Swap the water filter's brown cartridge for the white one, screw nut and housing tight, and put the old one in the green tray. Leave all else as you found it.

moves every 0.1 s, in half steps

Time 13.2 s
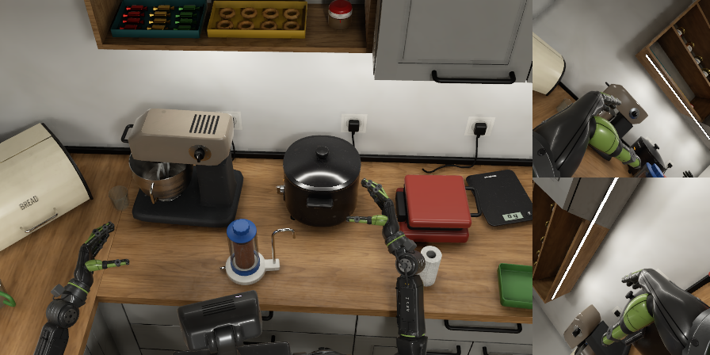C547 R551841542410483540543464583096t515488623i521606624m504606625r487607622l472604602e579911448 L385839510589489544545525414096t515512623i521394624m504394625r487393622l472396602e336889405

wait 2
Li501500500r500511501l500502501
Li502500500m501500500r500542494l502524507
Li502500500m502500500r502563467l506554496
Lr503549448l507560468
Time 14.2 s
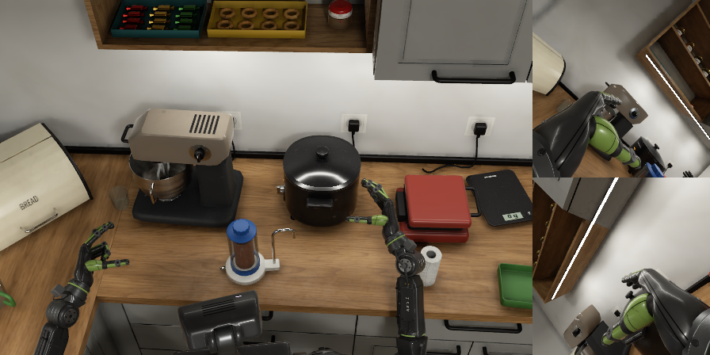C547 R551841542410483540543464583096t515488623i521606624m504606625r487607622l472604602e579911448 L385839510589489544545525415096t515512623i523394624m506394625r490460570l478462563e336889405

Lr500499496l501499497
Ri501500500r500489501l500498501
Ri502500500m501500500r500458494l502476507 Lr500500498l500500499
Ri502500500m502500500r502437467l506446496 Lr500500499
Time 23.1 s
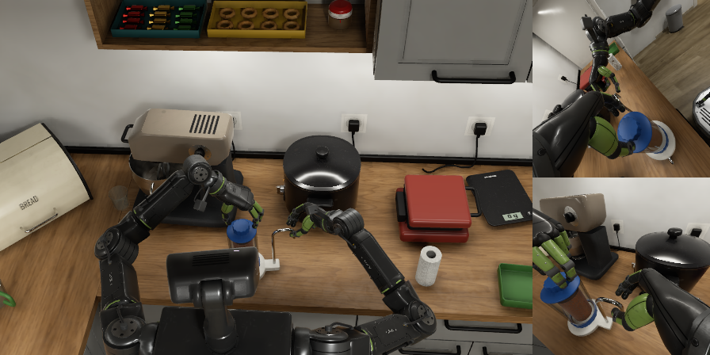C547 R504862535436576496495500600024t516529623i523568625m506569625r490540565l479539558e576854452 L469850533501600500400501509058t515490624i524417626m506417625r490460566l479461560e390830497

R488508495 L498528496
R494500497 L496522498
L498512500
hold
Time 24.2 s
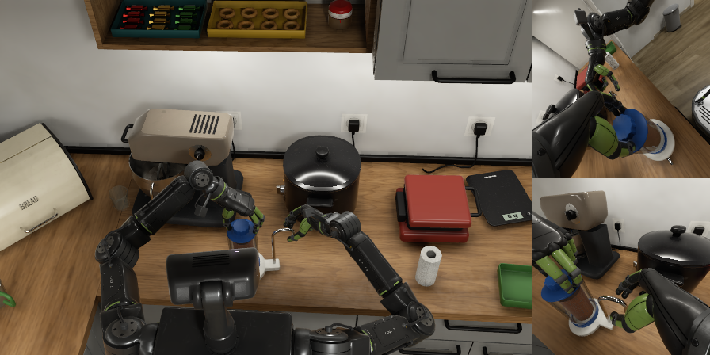C547 R502864534436576497495500600033t515522624i523571626m506571626r490540566l479539560e575855452 L469855533500600500400500510059t515490624i524417626m507417625r490460566l479461560e389833496

hold
L496508498500500500500m500500501
hold
Lm499500501
Rt500506500i500493500m500494500 L498506498t500493500i500506500m499506500
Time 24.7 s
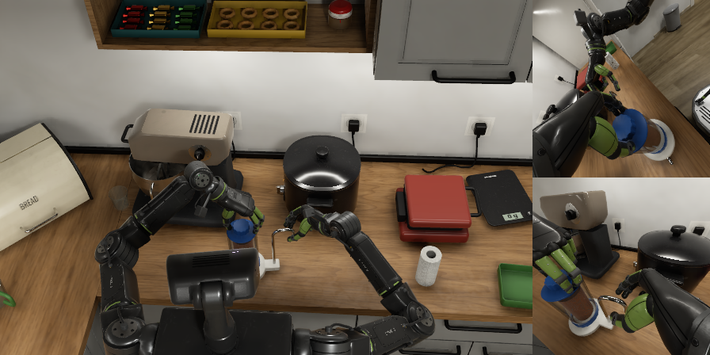C547 R502864534436576497495500600033t515522624i523571626m506571626r490540566l479539560e575855452 L469854533500600501400500510058t515490624i524417626m507416625r490460566l479461560e389833496

Rt500512500m500488500 L498500500t500488500i500512500m500512500
Ri500493499m500492499 L498492500i500512500
Rt500504500i500494499m500494499 Lt500488500i500506500m500513500
Rt500499500i500498500m500499500 L498496498500492500500t500502500i500505500m500506500
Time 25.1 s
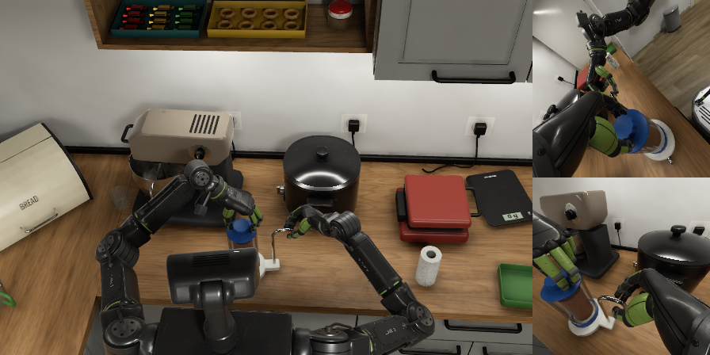C547 R502864534436576497495500600013t515533624i523562625m506561625r490540566l479539560e575855452 L469854533501600500400501510045t515486625i524427626m507424626r490460566l479461560e389832497

Rt501505498i500496499m500496499r500500499l500500499 L496498496500458502500m500507499e475496493
Rt500502500i500498500m500499500r499500500l500499500 L496500498500422502500t500492499i499504499m499505498
Rt501507498i500497499m500497499r500500499l500500499 L496500498502404502500t502476496i498509498m499509497r500500498l500500498
Rt501513496i499494498m500494498r500500497l500500498 L496500500502400500500t504464490i498515495m499514495r500500497
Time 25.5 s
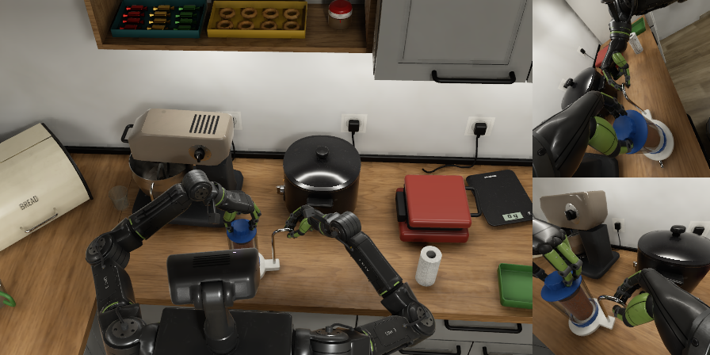C547 R503864534436576497495500600008t515536624i523559625m506558625r490540566l479539559e576855452 L469853533499600500407500463041t511485624i524430626m506427625r490460565l479461559e383832495

Rt500501500i500499500m500499500r500501500l501500500 L496500500500398500500t509463489i497518494m499515495r500500497l500500497
Rt500502499i500497499m500497499r500501499l501500499 L498500502500398500500t513463489i497520494m499518494r500500497
Rr500500497l501501497 L498500500500398502500t514464489m499519494r500500497l501500498
Rt500503499m500498499r500500497l501500497 L498498498500398502500t511464489m499517495r500500497l501499498
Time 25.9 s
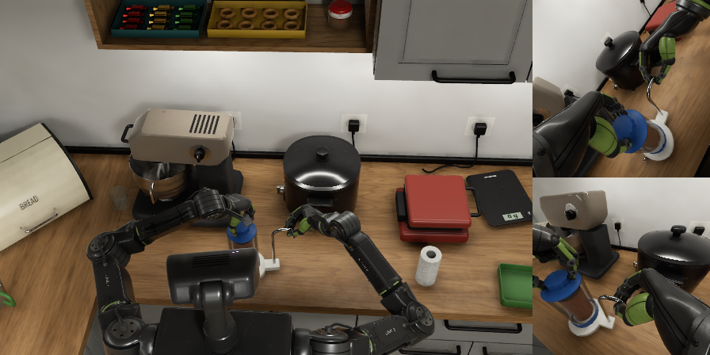C547 R502864534436576497495500600003t516539622i524557624m506557624r490541563l479539557e575855452 L468853534500600500456500410039t513483624i525430625m506428625r490460562l479461556e386830496

Rt500502500i500498500r500500497l500500498 L500498496500398500500t508467491i497519495m499515496r500500497l501499498e576486522
Rt500501500i500499500r500500497l500500498e494504501 L503500494500398500500t506469492i497518495m500513496l500500498e576454524
Rm500499500 L503500494500400502500t505472493i497517495m500512496r500499497l500500498e574422521
Rt501500500m500500501r500501498l500501499 L502500496500400502500t505474494i497516496m500511497l500500498e579412516
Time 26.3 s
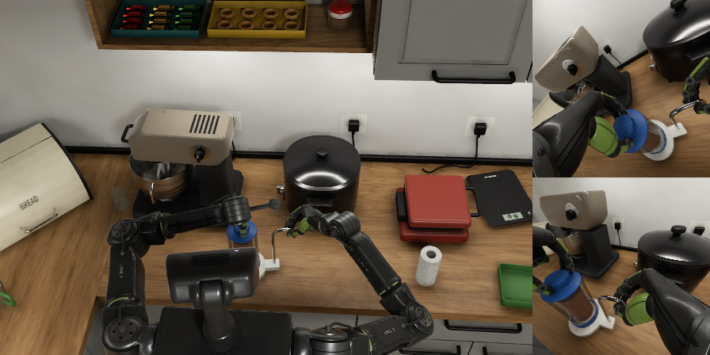C547 R502864534436577497495500600003t515539623i524557625m506556624r490540559l479540554e575856452 L468853534501600501529500404039t515483624i525429626m506428625r491460558l479460553e400821500

Rt500499501i499500500m500501501r499501500 L502500496500400502500t505476495m500510498l500499498e584412506
Rt500498501r500501501l500500501 L502500496500400500500t505477495i497515496r499499499e583408496
Ri500499500r500500502l500500502 L502500496498400500500l500499499e584414486
Rt500496501i501501501m500502500r500500503 L502500496498398500500t506475495i498516496m500510497r499498499l500499499e586434480
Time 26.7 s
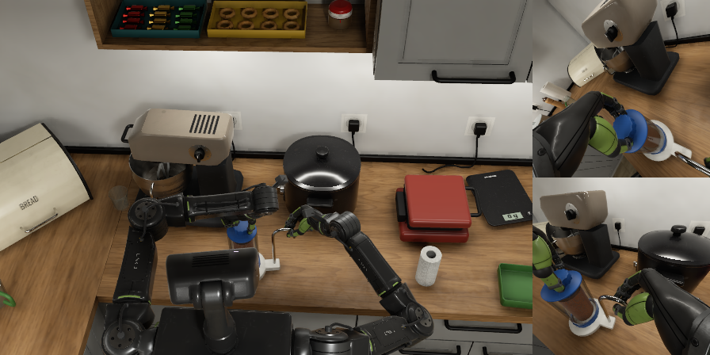C547 R502864534436576497495500600005t515538624i523558625m506557625r490541560l478540555e575856452 L468853533500600501586501448039t515483624i524429626m506428625r490459557l478459551e417802500

Ri501502501l500500502 L502500498500398500500t506472493i498518495m500512496e583452476
Rr500500502 L502498498500406498500t506471492i497519494m500513496e577468477
Rr500500502l500500502 L504498498500440498500t506470492
Ri500499499r500500502 L504498498500478498500t505469492i497520494
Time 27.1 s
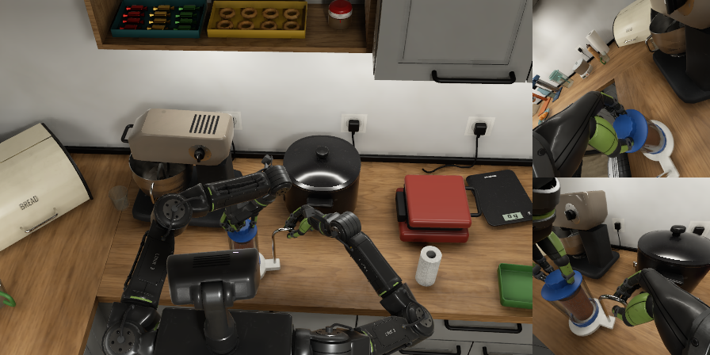C547 R503864534436576497495500600010t515534624i524560626m506559625r490541563l478540557e575856452 L468853533499600501600501509039t516483624i524428626m506428625r490457556l478458551e431795496

Rr500500502l500500502 Lm500514496
Rr500500502
Lm500513496
Rr500499501l501499501 Lt503471492
Ri499500500 Lt502485498i499510498m500507499
Lt501500500i500501500m500501500
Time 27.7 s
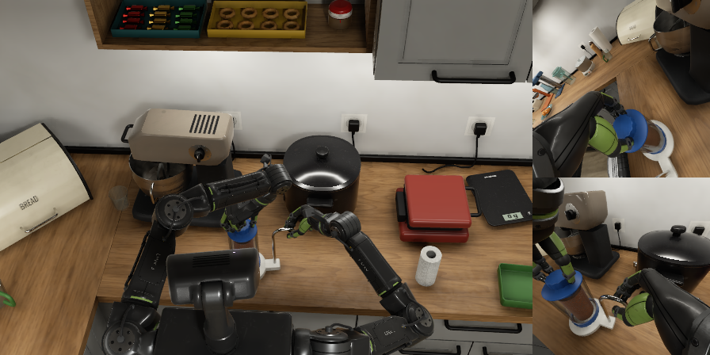C547 R502864534436576497495500600010t515534624i524560625m506559625r490540566l479539560e575856452 L468853533499600501599501510039t516483624i524428626m505428625r490457556l478458551e431795496

Lt500502500i500498500m500498500
Lt500504500i500496500m500496500
Lt500507500i499491500m500493500r500501502l500501501
Lt500503500i499492499m501493500r501503503l501503503
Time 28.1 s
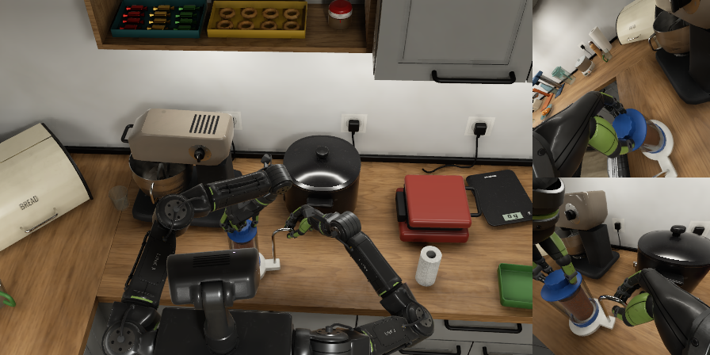C547 R503864534436576497495500600010t515534624i523560625m506559625r490540566l479539560e575856452 L469853533499600501599500510050t516487624i524422626m505423626r490458556l478458551e431795496

Li500496499r500502506l501502505
Lt499498500i500500499m501499500r500501504
L496498496500524500500i500502500l500500502
L496498498500568500500m500501500r500500502l500500502e461492508
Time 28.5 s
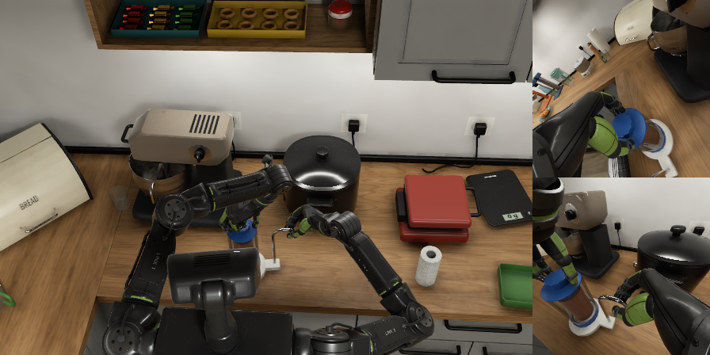C547 R503864534436576497495500600010t515534624i523560625m506559625r490540566l479539560e575856452 L469853533500600500600500503053t515487624i523419625m506419626r490460562l479461556e430795496

L496498498500600498500r500500502e439468504
L496498498498612498500r500500502e432452495
L496498496498612500500r500500502l500500502
L498498496500612500500r500500502
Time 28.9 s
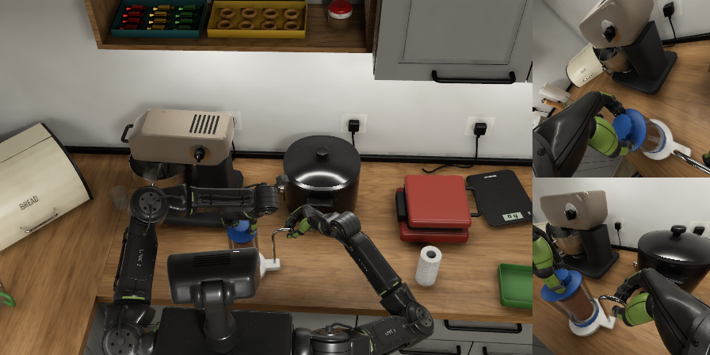C547 R502864534436576497495500600010t515534624i523560625m506559625r490540566l479539560e575856452 L469853533500600500573500432052t515487624i523420625m506419626r490460564l478461558e415787496

L498498498500612500500r500500502
L498498498500610500500l501500501
L498498496498610498500
L498498496498612498500e403524486
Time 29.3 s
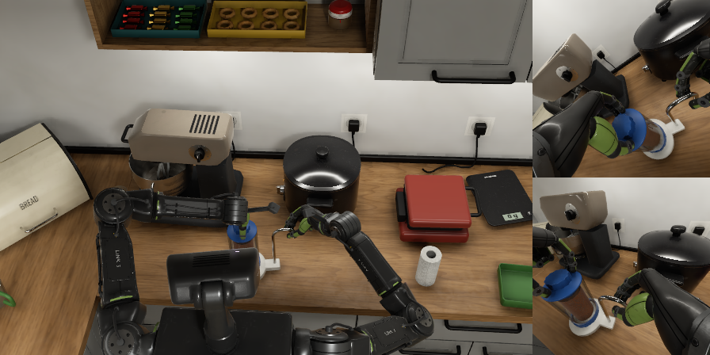C547 R503864534436576497495500600010t515534624i523560625m506559625r490540566l479539560e575856452 L469853533500600500499500400052t515487624i523420625m506419626r490460566l479461559e394788495

L496498498500604498500
L496500498500592498500
L498500498498586498500
L500498500498582498500
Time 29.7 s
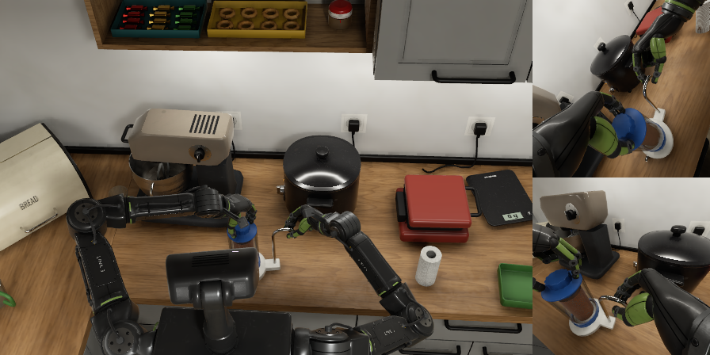C547 R502864534436576497495500600010t515534624i523560625m506559625r490540566l479539560e575856452 L469853533499600500433500426052t515487624i523420625m506419626r490460566l479461559e379794492

L500498500500578498500
L498498500500576500500e497562512
L500498500500582500500e512588519
L500498498500588500500e536600526
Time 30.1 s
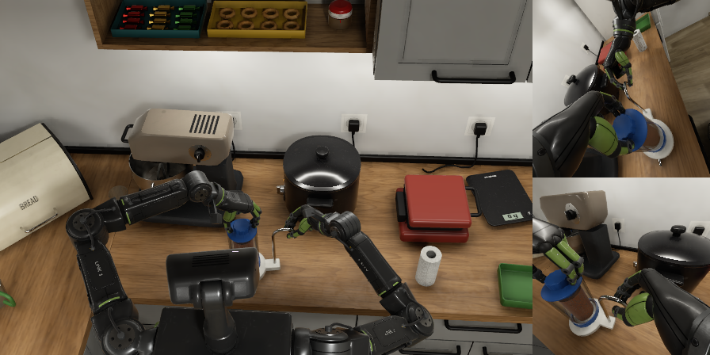C547 R502864534436576497495500600010t515534624i523560625m506559625r490540566l479539560e575856452 L469853533500600500403500475052t515487624i523420625m506419626r490460566l479461559e378807494

L498500498500574498500e542578520
L498500496500540498500
hold
L498496496
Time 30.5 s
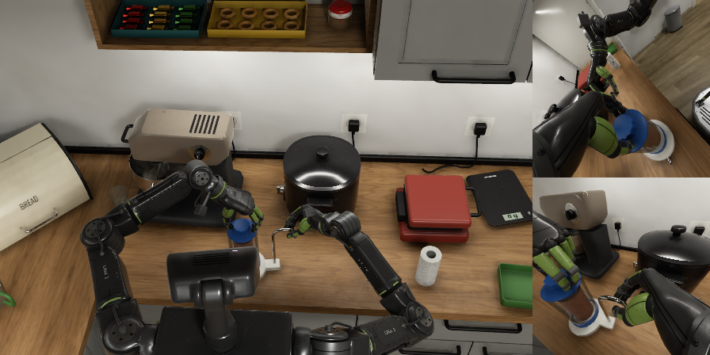C547 R502864534436576497495500600010t515534624i523560625m506559625r490540566l479539560e575856452 L469853533501600500400501509052t515487624i523420625m506419626r490460566l479461559e383817497

hold
hold
hold
L498500500
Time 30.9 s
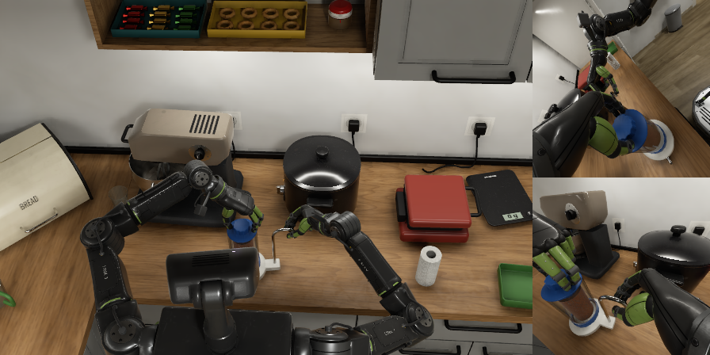C547 R502864534436576497495500600010t515534624i523560625m506559625r490540566l479539560e575856452 L469853533501600500400501509052t515487624i523420625m506419626r490460566l479461559e383817497

hold
hold
hold
Lt500489500i500510500m500511500
L498498500500500502500t501493499i500503500m500504499
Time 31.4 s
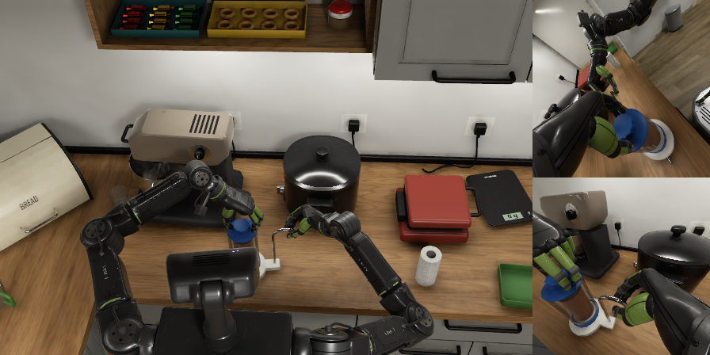C547 R502864534436576497495500600010t515534624i523560625m506559625r490540566l479539560e575856452 L469853533501600500400501508048t515485625i523422625m506422626r490460566l479461559e383817497

Lt500501500i500502500m500503500
Li500501500m500506499
L498498498t500501500i501500500m500505500
Lm500506500
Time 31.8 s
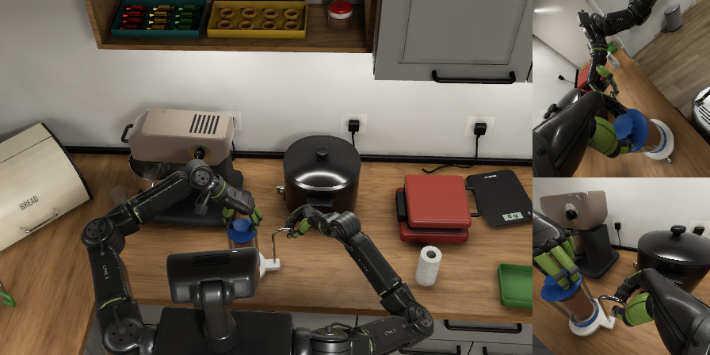C547 R503864534436576497495500600010t515534624i523560625m506559625r490540566l479539560e575856452 L469853534500600500400500509046t515486625i524425625m506424626r490460566l479461559e384817497

Li500499500m500506500
hold
Lt500489499i499505499m500506498r500500499
Lt502476496i499512498m499512496r500500497l500500498
Lt503464490i498517496m499517493
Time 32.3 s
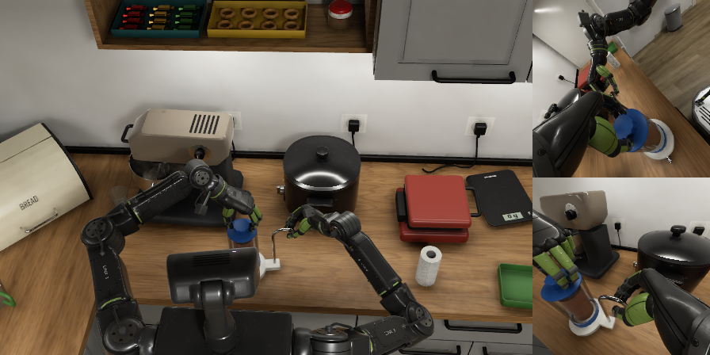C547 R502864534436576497495500600010t515534624i523560625m506559625r490540566l479539560e575856452 L469853534500600500400500508041t515483624i524427625m506427625r490460564l479461558e384817497

Lt503465489i498516496m499517494r500500497l501500497
L498500498500482500500t503464489i498518496m500518494r500500497
L498500498500448500500i498519495r500500497l501499498e471482489
L498500498500422500500t504465489r500500497l500500498
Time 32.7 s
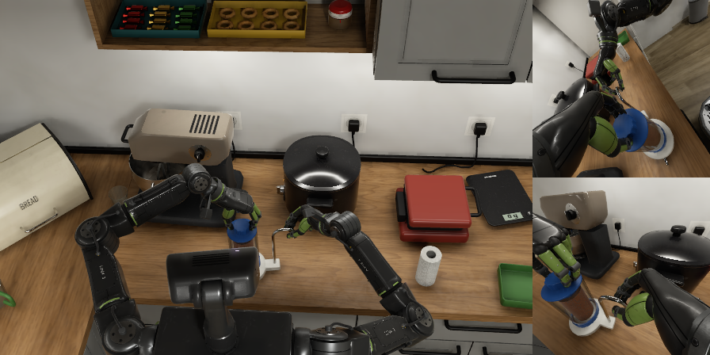C547 R502864534436576497495500600010t515534624i523560625m506559625r490540566l479539560e575856452 L469853534500600500401500484039t514482624i524427625m507428625r490460561l479460555e381815496

L498500496500414500500r500500497l500500498
L498502496500414500500e487452491
L498502496500414500500t504467490i498518496m499517495r500499498l500499498
L498502496500412500500
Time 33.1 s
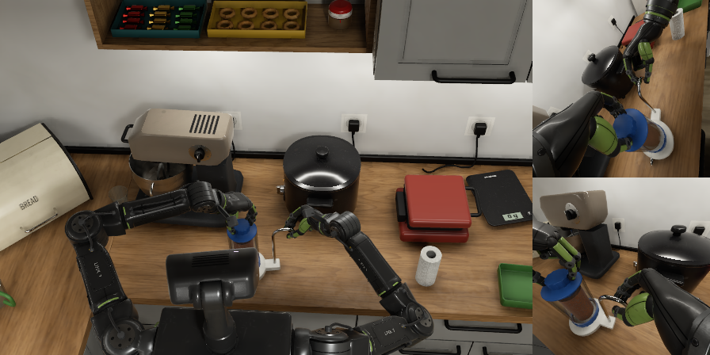C547 R502864534436576497495500600010t515534624i523560625m506559625r490540566l479539560e575856452 L468853534501600500430501428039t514482624i524427625m506427625r490460558l479460553e377806493

L500502496500410502500e537468512
L500502498500404502500t505469491i498517496m500516495r500499498l500499499
L498502498500394502500i498516496
L500500498500388502500t505469491m500515495r499499499l500499499e596482523
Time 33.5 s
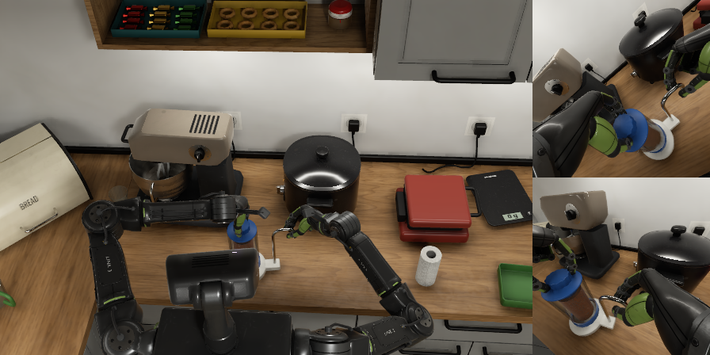C547 R502864534436576497495500600010t515534624i523560625m506559625r490540566l479539560e575856452 L468853534501600500497500400039t514482624i524428625m507428625r490459556l478459552e388800497

L500500498500386502500t505470492r499498499
L500500498500388502500i498515496m499514496e607488512
L500502496500388502500e610470501
L500502496500386502500e612450487
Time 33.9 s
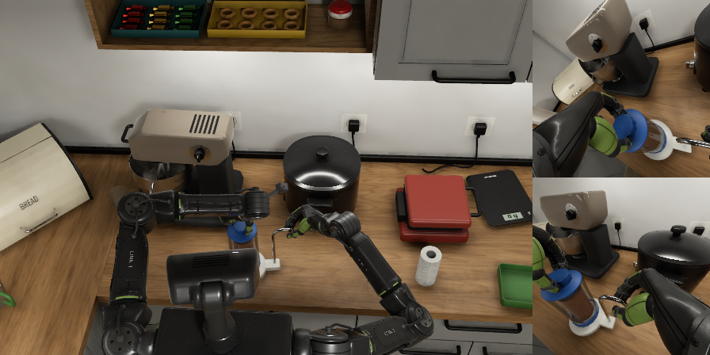C547 R502864534436576497495500600010t515534624i523560625m506559625r490540566l479539560e575856452 L468853533500600501571500430039t514482624i524428625m506428625r490457556l478458551e409796499

L500500498500386500500e606468484
L500498500500386500500t506468491e587520494
L500500498498388500500e581530494
Ri501499500 L498500496498420500500e559506488
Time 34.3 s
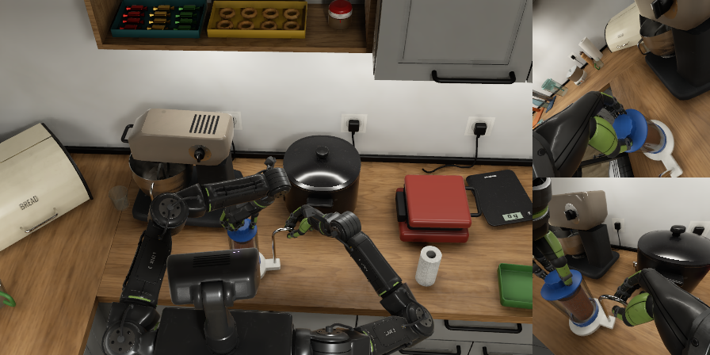C547 R503864534436576497495500600010t515534624i523560625m506559625r490540566l479539560e575856452 L468853534500600500600500503039t514482624i524428625m506428625r490457556l478458551e428795497

L500500498500466500500
hold
hold
Lt506472493i498514497m500514496
Ri499499500 L500500498t503487498i499507499m500506499
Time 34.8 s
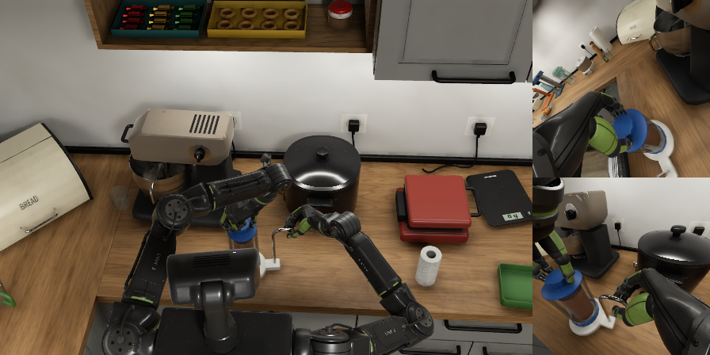C547 R502864534436576497495500600010t515534624i524560625m506559625r490540566l479539560e575856452 L468853534499600501599500511040t514482624i523427625m506428625r490457556l478458551e431794495

Lt500501500i500499500m500499500
Lt500503500i500498500m500497500
Lt500504500i500496500m500496500
Lt501506500i500493500m500494500r500501502l500501501
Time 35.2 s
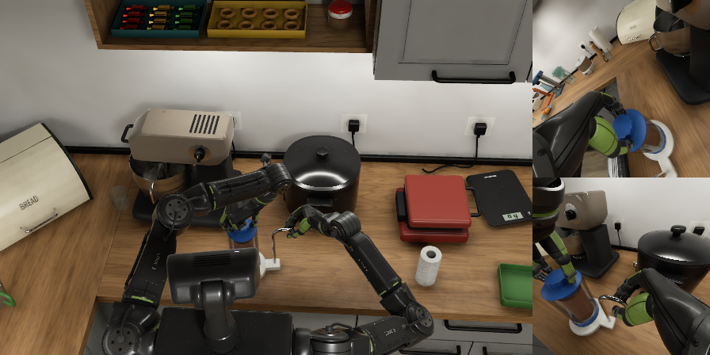C547 R503864534436576497495500600010t515534624i523559625m506559625r490540566l479539560e575856452 L469853534500600501599500511047t514486624i524424625m506423625r490457556l478458551e431794495

Lt501503500m501494500r500502506l500500503
Lt501500500i500498500r500501504l500501503
Ri500501500 Lm500499500r501503504l501503504
L496498496500528500500m500501500r500502504l501502505e481506506
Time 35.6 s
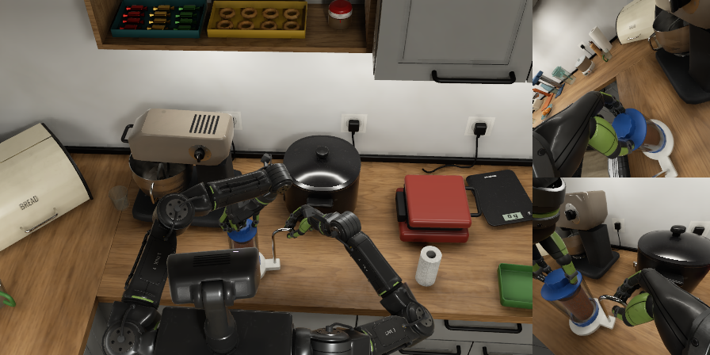C547 R503864534436576497495500600010t515534624i523559625m506559625r490540566l479539560e575856452 L469853534500600500600500508053t515487624i524420625m506419626r490460562l478461556e432794495

L496498496500568500500e452510513
L496498498500594498500r500500502e441484508
L496498498500600498500r500499502l500500501
L496496498500600500500e436464496
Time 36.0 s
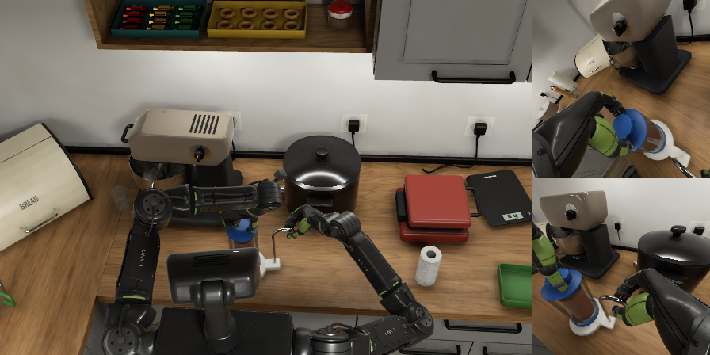C547 R502864534436576497495500600010t515534624i523560625m506559625r490540566l479539560e575856452 L469853534500600501583500444052t515487624i524420625m506420625r490460565l478461559e419791497

L498498496498598500500
L498498496498598500500
L498500498500600500500
L498498498500600498500
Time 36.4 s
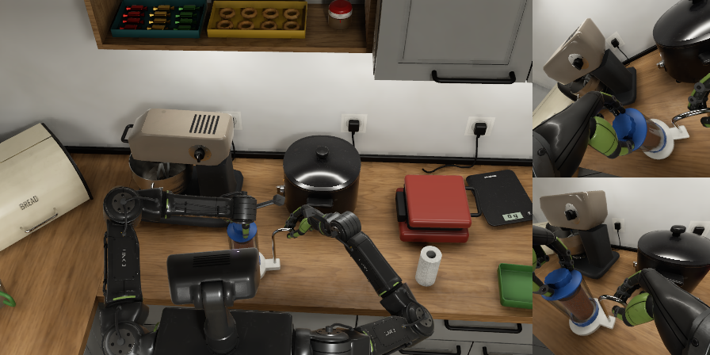C547 R503864534436576497495500600010t515534624i523560625m506559625r490540566l479539560e575856452 L469853534500600500523500403052t515487624i524420625m506420625r490460566l478461559e402788496

L498498498498598498500
L496498498500598500500e413522485
L498500496500600500500
L498500496498594498500
